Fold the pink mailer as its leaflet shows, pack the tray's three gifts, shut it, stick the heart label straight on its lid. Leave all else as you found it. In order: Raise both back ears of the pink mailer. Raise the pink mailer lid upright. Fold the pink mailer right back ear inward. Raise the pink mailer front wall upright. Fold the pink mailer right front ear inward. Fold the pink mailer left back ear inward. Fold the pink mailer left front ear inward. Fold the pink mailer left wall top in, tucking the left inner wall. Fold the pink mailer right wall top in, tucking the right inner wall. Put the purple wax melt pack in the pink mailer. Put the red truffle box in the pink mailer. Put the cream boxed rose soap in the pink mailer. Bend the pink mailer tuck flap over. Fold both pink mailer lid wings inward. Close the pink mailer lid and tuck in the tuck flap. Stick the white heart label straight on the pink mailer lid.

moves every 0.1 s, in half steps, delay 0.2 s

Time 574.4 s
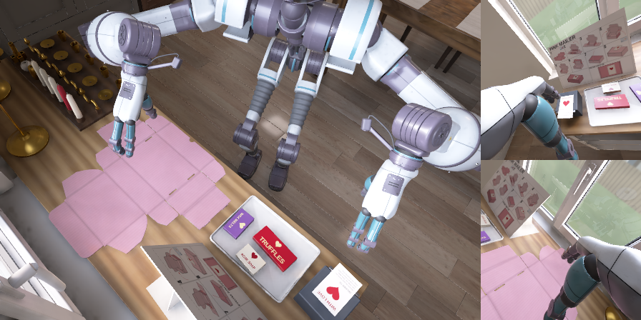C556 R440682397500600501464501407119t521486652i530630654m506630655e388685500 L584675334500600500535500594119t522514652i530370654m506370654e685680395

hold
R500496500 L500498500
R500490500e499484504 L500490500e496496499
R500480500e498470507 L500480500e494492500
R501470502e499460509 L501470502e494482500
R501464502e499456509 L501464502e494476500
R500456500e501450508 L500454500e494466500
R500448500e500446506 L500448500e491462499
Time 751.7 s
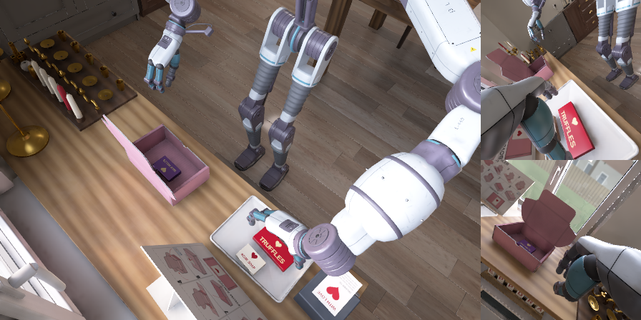C556 R448696458489598483445480419018t522539653i530578654m506577654e397598565 L539715330495600496567500425119t521527644i530359646m506358647e630609374

Lt500501500
hold
hold
hold
hold
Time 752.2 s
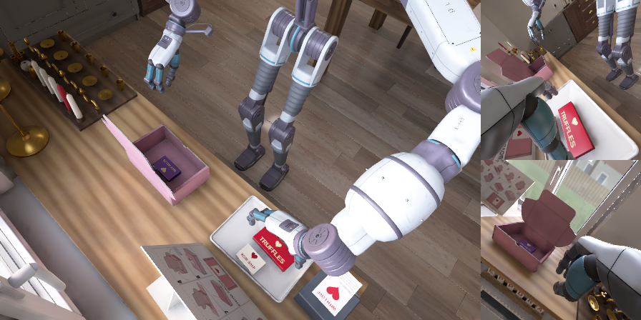C556 R448696458489598483445480419018t522539653i530578654m506577654e397598565 L539715330495600496567500425119t521525645i530358646m506357647e630609374

L501500502
hold
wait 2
L504528507
L508552512
L508556510
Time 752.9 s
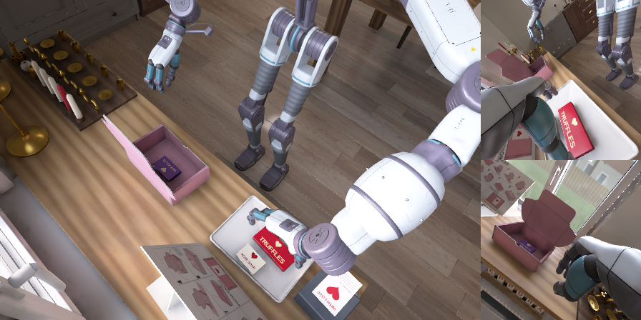C556 R448696458489598483445480419018t522539653i530578654m506577654e397598565 L539715331495600496567500425119t521525645i530358646m506357647e630609374

L501534502e489512499
L498526501e489506498
L499524503
L501516502
hold
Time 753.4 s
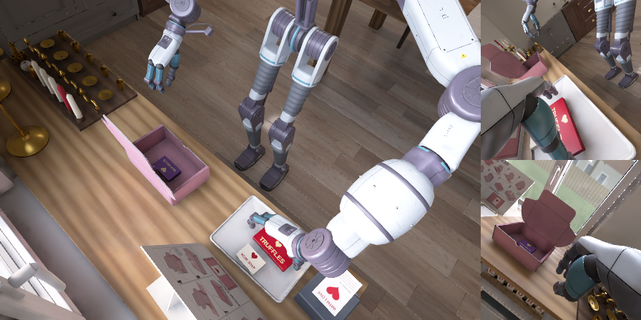C556 R448696458489598483445480419018t522539653i530578654m506577654e397598565 L540726332495600496567500425119t521525645i530358646m506357647e628614374

hold
hold
Lt500498501i500501501m500501501
Lt500495503i500504503m500505503
Li500505503
Li500506503m500505503
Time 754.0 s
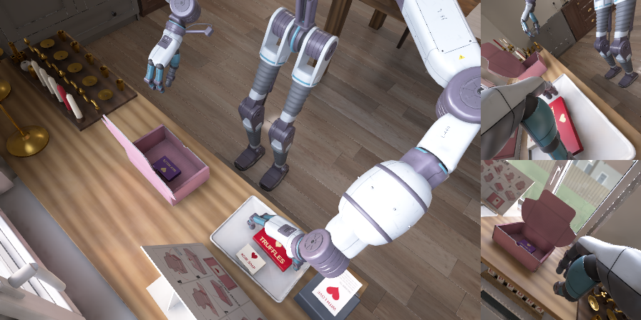C556 R448696458489598483445480419018t522539653i530578654m506577654e397598565 L540727333495600496567500425119t521525645i530358646m506357647e627615374

Lt500498501i500505503m500504503
Lt500498502m500504503
Lt500497502i500503503m500504503
Lt500496503i500505503m500505503
Lt501494503i500506503m500505502
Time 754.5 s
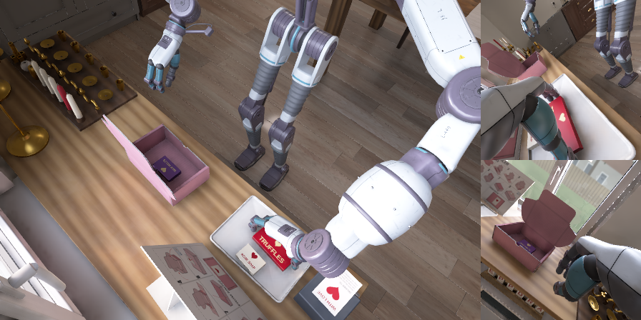C556 R448696458489598483445480419018t522539653i530578654m506577654e397598565 L540727333495600496567500425119t521520649i530366651m506365652e627615374

Lt501497501i500502501m500506501
Lt501499499m500506500
Lt500492502i500504501m500501500
Lt499488504i500508503m500501501
Lt499483505i500510503m500502501
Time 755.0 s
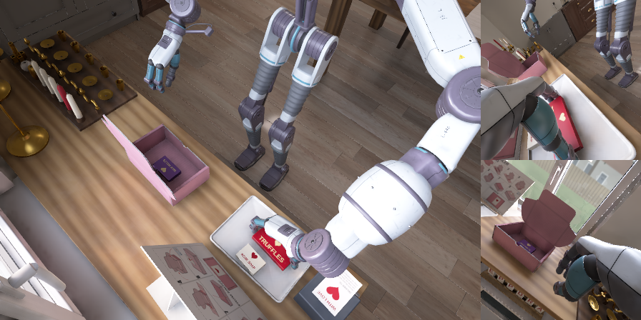C556 R448696458489598483445480419018t522539653i530578654m506577654e397598565 L540727333495600496567500425119t522519649i530368653m506371654e627615374

Lm500504501
Lt500485504
Lm500505500
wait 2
L498472501
L489444506
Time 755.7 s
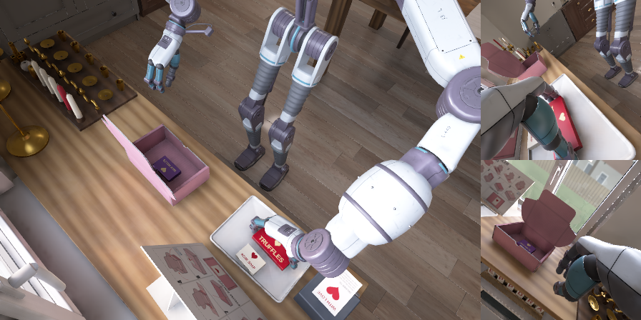C556 R448696458489598483445480419018t522539653i530578654m506577654e397598565 L540727333495600496567500425119t521516651i530369653m506371654e627615374

L462430526
L434442554e498474494
L414456570502498499500e484480491
L406466572e473488488
L405478575502498499500e466496488
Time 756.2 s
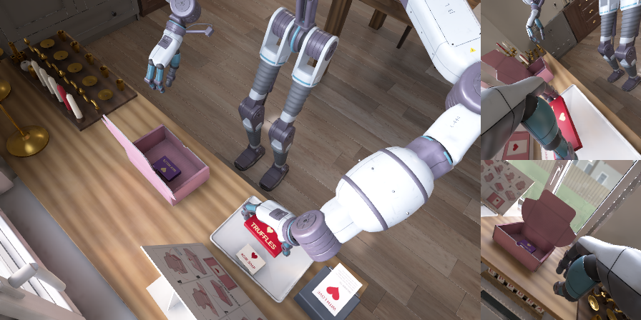C556 R448696458489598483445480419018t522539653i530578654m506577654e397598565 L533716338495600496567500425119t521516651i530369653m506371654e630610374

L403476576e460498488
L405470573501498502500e456496488
L405470573501498502500e449496488
L403472569e443496488
L401474570500498500500e435498489
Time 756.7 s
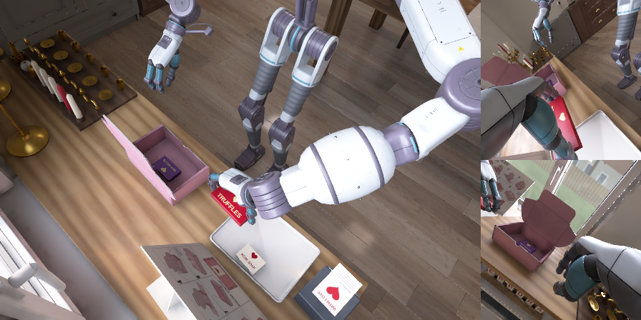C556 R448696458489598483445480419018t522539653i530578654m506577654e397598565 L508708357495600496568500427119t521516651i530369653m506371654e621608370

L399480569e428500489
L399488571501498502500e423502491
L400494572501498502500e420504494
L403496574e415506500
L401500574500498500500e410506503
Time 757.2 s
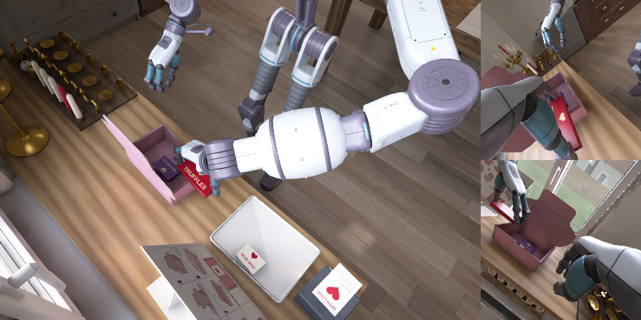C556 R448696458489598483445480419018t522539653i530578654m506577654e397599565 L480703377495600496570500428119t521516651i530369653m506371654e603607368

L403506569e409508506
L419518560e420514508
L440526546499498503500e440518510
L466518524e468512507
L490506508e491504503
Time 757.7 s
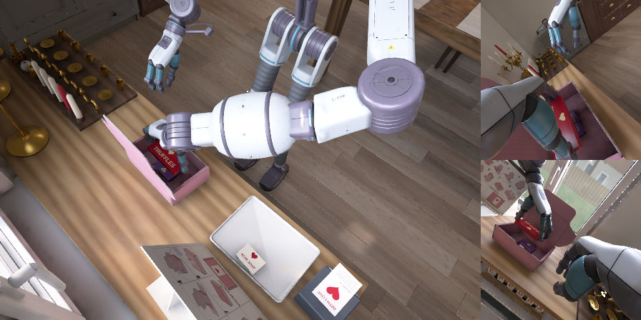C556 R448696458489598483445480419018t522539653i530578654m506577654e397598565 L456705395496600496571500429119t521516651i530369653m506371654e579609369

hold
hold
L500520500
L498542501
L499562503
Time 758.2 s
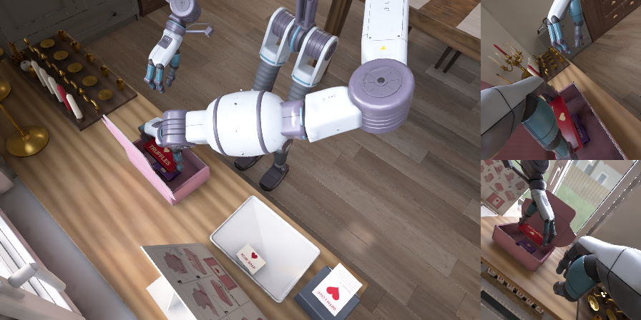C556 R448696458489598483445480419018t522539653i530578654m506577654e397598565 L454707396495600495571500430119t521516651i530369653m506371654e575610369

L500566500e487536513
L500550500e491526510
L502528499e494514506
L501516502e497510503
L500514500t501487504i499509503m500505501e497508503
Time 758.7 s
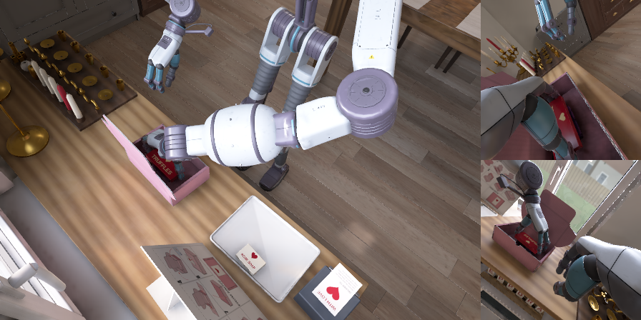C556 R448696458489598483445480419018t522539653i530578654m506577654e397598565 L453721396495600496571500430119t521516651i530369653m506371654e573618372

L501512502e496508501
Le498502501
hold
hold
L500500500t500489503i500506502m500503500
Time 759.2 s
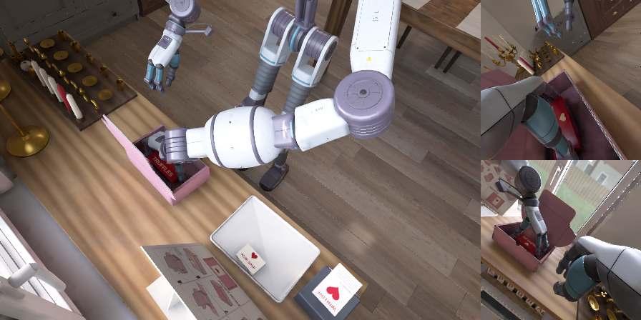C556 R448696458489598483445480419018t522539653i530578654m506577654e397598565 L453723397495600495571500430119t521517651i530369653m505371655e573620373

Lt500496501i500502501m500501500
Lt500501500i500499500m500499500
hold
Lt500501500i500499499m500499500
Li500498499m500499499
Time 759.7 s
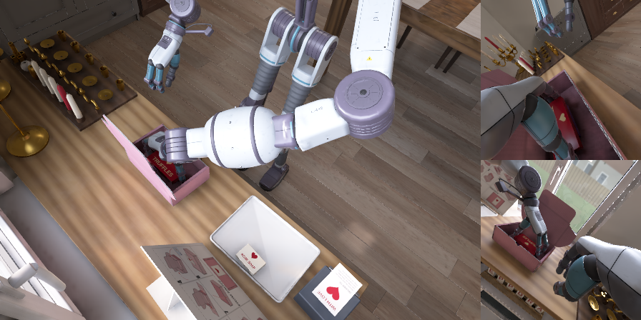C556 R448696458489598483445480419018t522539653i530578654m506577654e397598565 L453723397495600495571500430119t521519650i530368653m505370655e573620373

Lt500503498i500496498m500496498
Lt500504497i500493496m500492496
Li500495497
Lt500501498i500497498
hold
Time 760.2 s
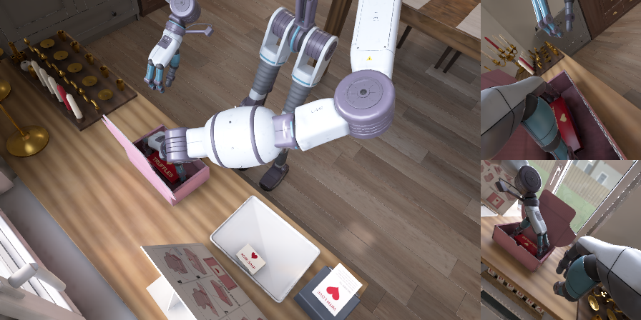C556 R448696458489598483445480419018t522539653i530578654m506577654e397598565 L453723397495600495571500430119t521522648i530364650m505365652e573620373

Lt500499500
L500494500
L500470500
L502440495e512464485
L514418480e527450480
L534416463e544452481
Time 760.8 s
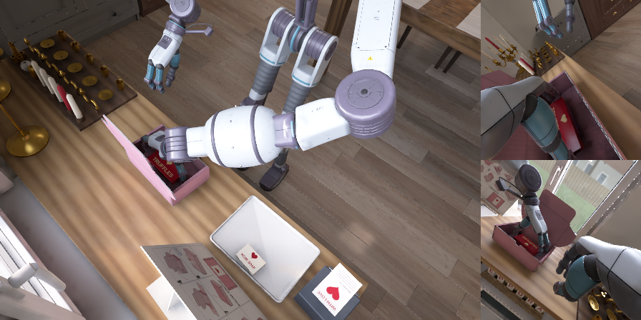C556 R448696458489598483445480419018t522539653i530578654m506577654e397598565 L453721397495600495571500430119t521522647i530362649m505362650e573619372

L555438439502502499500e562466485
L571466418e571484490
L581492409502502499500e574498494
L582498406e571500497
L585504409499502498500e566500501
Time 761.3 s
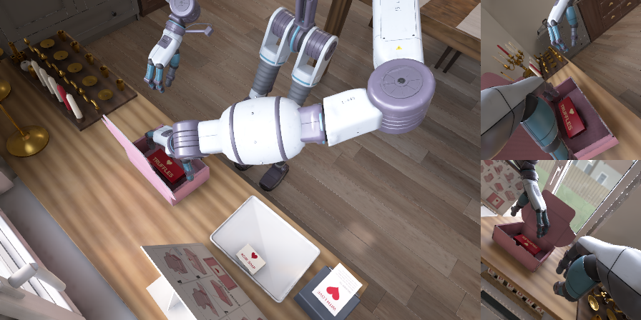C556 R448696458489598483445480419018t522539653i530578654m506577654e397598565 L463704385495600495570501429119t521522647i530362649m505362650e586609368

L586508413499504498500e563500504
L588514419e559502505
L590518418e554504505
L590516416500502500500e551502506
L586512413e542500507
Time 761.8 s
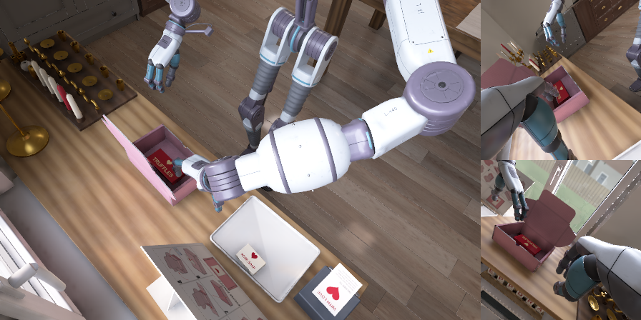C556 R448696458489598483445480419018t522539653i530578654m506577654e397598565 L486705362494600496569501427119t521522647i530362649m505362650e603610368

L586510411499502498500e534500505
L583508410499502498500e525502504
L581510409e516502503
L575510411e507504502
L560526429e494514502
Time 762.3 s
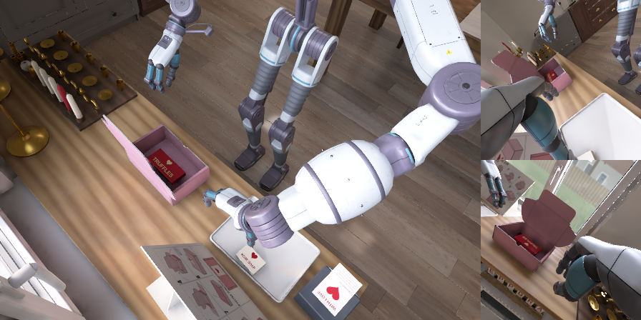C556 R448696458489598483445480419018t522539653i530578654m506577654e397598565 L509708340494600496567501426119t521522647i530362649m505362650e614610370

L541544454e486522503
L519534476
L506514492
hold
hold
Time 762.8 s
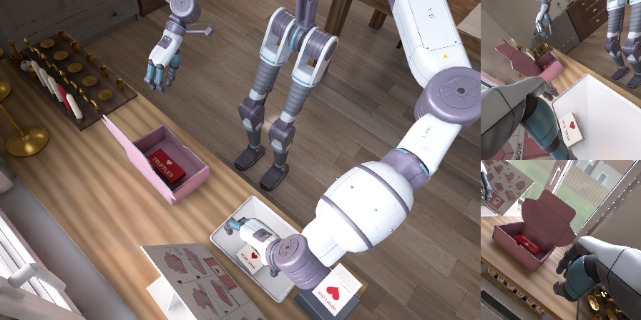C556 R448696458489598483445480419018t522539653i530578654m506577654e397598565 L523715324494600496567501426119t521522647i530362649m505362650e614614371

hold
hold
L498528501t500497502i500504502m500504502
L498552501t500494504i500508504m500508504
L501554502t500491505i500510505m500511504
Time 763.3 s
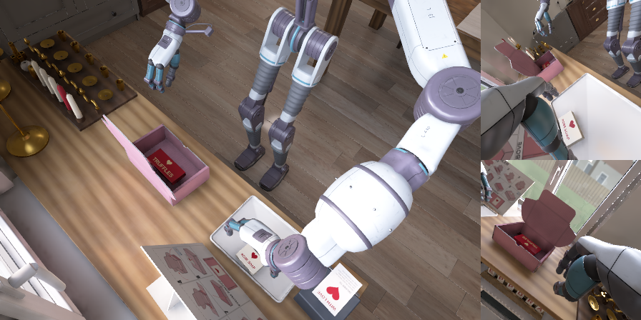C556 R448696458489598483445480419018t522539653i530578654m506577654e397598565 L523715324495600496567500426119t521522647i530362649m505362650e614614371

L499534498t500489504i500511504m500512502
L498524501t500488503i500511502m500511501
L501526502t500489502i500509501m500511500
L503516501t500495500m500505500
Lt500496500i500505500m500505500
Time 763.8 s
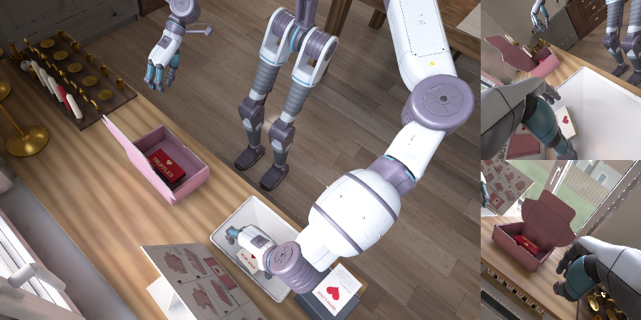C556 R448696458489598483445480419018t522539653i530578654m506577654e397598565 L522725324495600496567500426113t521510653i530376655m505376654e609620372

Lt500496500m500503500
Lt500498500i500501500m501500500
Lt500495501i500501500m500502500
Lt500491501i500505501m500503500
Lt500487501i500508501m500505500
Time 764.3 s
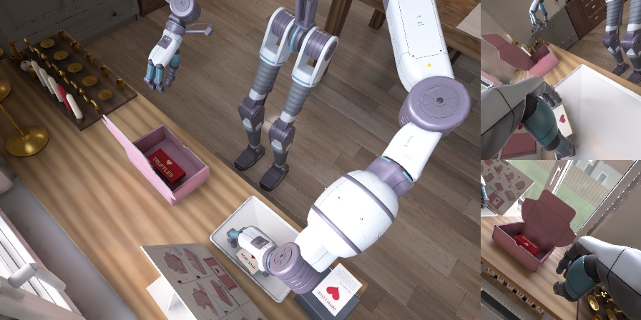C556 R448696458489598483445480419018t522539653i530578654m506577654e397598565 L523727324495600496567500426098t521501653i530383655m506384654e609621372

L500502500
Lt501492500i500505500m500503500
Lt501493500i500504500m500504500
Li500505500m500504500
Lt500493500i500505500m500505500
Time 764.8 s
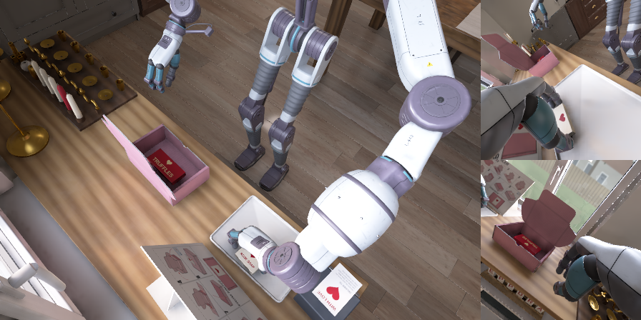C556 R448696458489598483445480419018t522539653i530578654m506577654e397598565 L523727324495600495567500426080t521490654i530391656m506389654e609621372

Lt500493499i500505499
Lt500493499i500505499m500504499
L498498501t501492499i500506499m500505499
L497472503t501490499i500508500m500506500e508480493
L489444510t501489499i500508500m500506500e520464491
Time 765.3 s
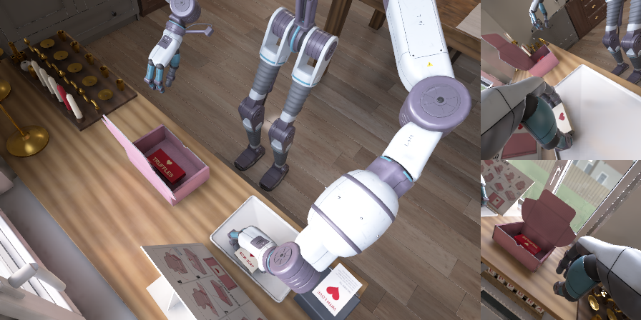C556 R448696458489598483445480419018t522539653i530578654m506577654e397598565 L523727324495600495567500426072t521487654i529395655m506394654e609621372

L463430534i500508500m500506500e522460490
L439444568e511472494
L420460587e498480494
L412464589e487484494
L412476594502498499500e478490493
